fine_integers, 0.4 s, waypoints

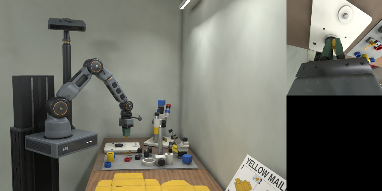R 225 411 904, 1 0 -100, 95 -30 1, 12. Base. Camera 1277 -910 1306, -57 82 -9, 82 57 1
22490,41111,90374,25252,18530,81,1245,0,0,0

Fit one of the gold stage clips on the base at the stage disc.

19839,43850,86335,24351,19892,103,29,-3,0,3
